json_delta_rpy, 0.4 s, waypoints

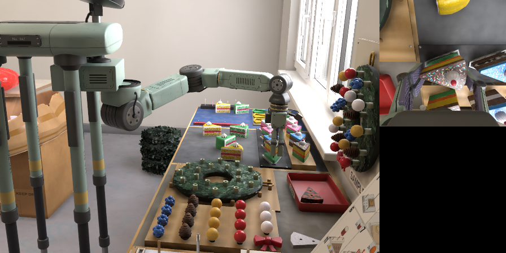R 783 67 57, -1 0 -100, 17 99 0, 83. Base. Camera 412 -1306 553, 3 96 -29, 100 -3 1

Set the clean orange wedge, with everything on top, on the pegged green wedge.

{"arm": {"position": {"x": 0.0, "y": -0.1, "z": -17.4}, "rotation": {"roll": 0.0, "pitch": -0.1, "yaw": 0.0}, "grip": 0.64}}
